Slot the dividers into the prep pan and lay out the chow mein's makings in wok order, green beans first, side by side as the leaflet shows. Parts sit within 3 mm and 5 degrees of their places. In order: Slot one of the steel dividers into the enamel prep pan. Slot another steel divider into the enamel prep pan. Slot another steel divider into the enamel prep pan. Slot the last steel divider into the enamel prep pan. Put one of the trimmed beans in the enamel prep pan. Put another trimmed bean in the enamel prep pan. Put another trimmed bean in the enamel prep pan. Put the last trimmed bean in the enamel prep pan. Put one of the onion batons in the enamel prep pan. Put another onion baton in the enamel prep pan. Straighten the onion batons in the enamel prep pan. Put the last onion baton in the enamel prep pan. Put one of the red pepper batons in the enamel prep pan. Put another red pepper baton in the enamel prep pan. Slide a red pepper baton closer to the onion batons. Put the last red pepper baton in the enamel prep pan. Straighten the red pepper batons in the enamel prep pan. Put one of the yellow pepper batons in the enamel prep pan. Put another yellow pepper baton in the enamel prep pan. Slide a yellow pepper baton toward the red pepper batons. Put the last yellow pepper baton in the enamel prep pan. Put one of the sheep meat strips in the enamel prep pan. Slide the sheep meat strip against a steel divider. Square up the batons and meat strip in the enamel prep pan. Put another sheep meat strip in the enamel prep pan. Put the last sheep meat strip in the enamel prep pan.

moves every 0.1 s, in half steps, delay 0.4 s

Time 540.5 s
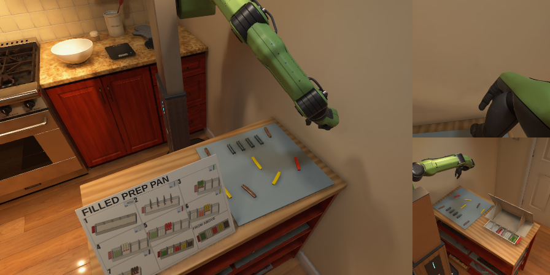C544 R599644417497588547600502501016t515525624i515569625m506543575r490540566e532564433

R502544498e500544500
R502544500e500544500
R502546500e498544500
R500546500e498544500
R500546498502498500500e498544500
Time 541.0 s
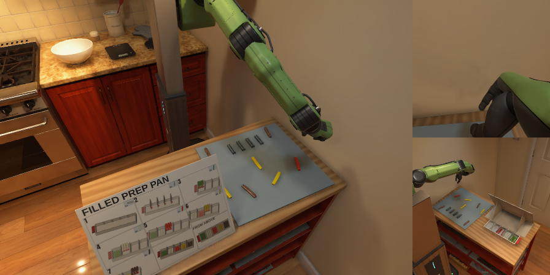C544 R599658417498588547600502501016t515525624i515569625m506543575r490540566e532577433

R500546498e498544500
R502544498e500544500
R502546498e500544500
R502546500e500544500
R502542500e500542500
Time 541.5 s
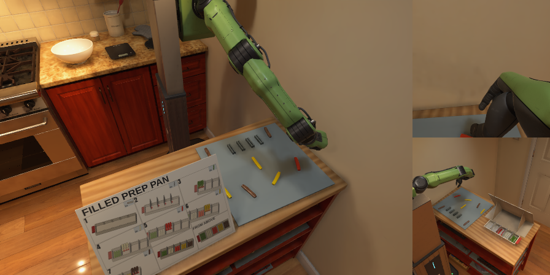C544 R598670417498588547600502501016t515525624i515569625m506543575r490540566e532590433

R502534498e504540500
R500524498e504530500
R500512500e500514500
hold
hold
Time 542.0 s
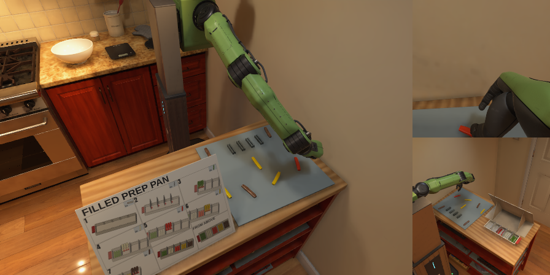C544 R599682417497588547600502501016t515525624i515569625m506543575r490540566e532602433

hold
hold
R500510500496500500500
R500518498490502499500
R502528496486502498500
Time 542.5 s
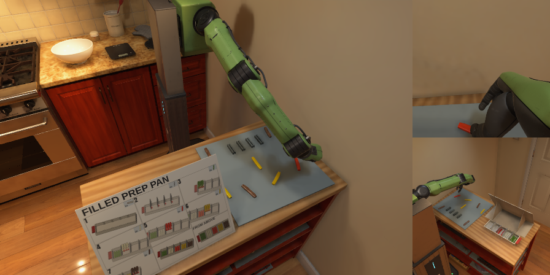C544 R599684417497588547600502502016t515525624i515569625m506543575r490540566e533604433

R502536496480502498500
R502544496476504499500
R500546498474504499500
R500538500476502497500
R500530502480502498500
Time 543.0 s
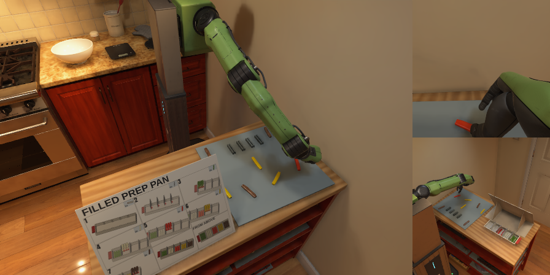C544 R599689416498592540600502500016t515525624i515569625m506543575r490540566e532604433

R500522502486502498500
R500514502490500499500
hold
hold
hold
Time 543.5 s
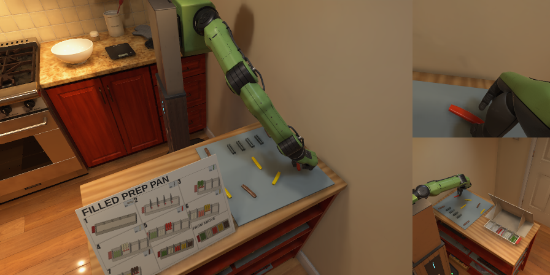C544 R599700415500598521600500498016t515525624i515569625m506543575r490540566e530605433

hold
R498502502504504500500t500504500i500495500
R496502502506506501500
R496502502506504501500t500504500i500494500
Rt500504501i501494500
Ri501494500
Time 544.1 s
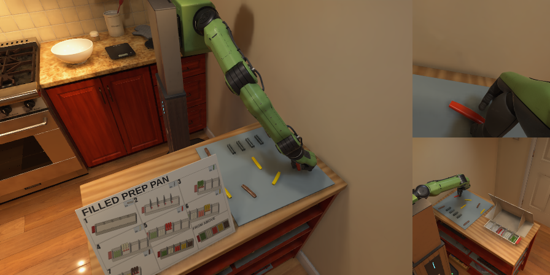C544 R599701415501598518600500498016t515525624i515568625m506543575r490540566e530605433

Rt500504500i501493500
Rt499506500i500493500
Rt499506500i500494500
R500504500i501493499
Ri501496499
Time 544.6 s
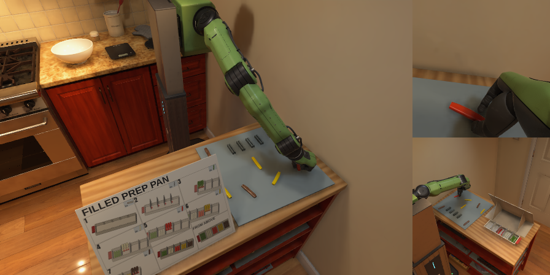C544 R599701415501598520600500495007t515530625i516562626m506543575r490540566e530605433

Rt500508498i501493498m500500499r500500499
Rt500511496i501491497m500500497r500500497
hold
R500504500t500511497i501490497m500500497r500500497
R500496500504500500500t500511497m500500497r500500497
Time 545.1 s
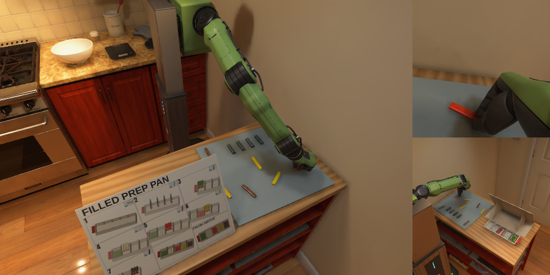C544 R599700415501598520600500495001t515533626i516555626m506543575r490540566e530605432

R500488500510498501500m500500497
R502474498514498502500t501510497i502491497m500500497r500500497
R502460498518496502500t501507498i501493498m500500497r500501498
R500446498524494503500
R494438503528492503500m500500499
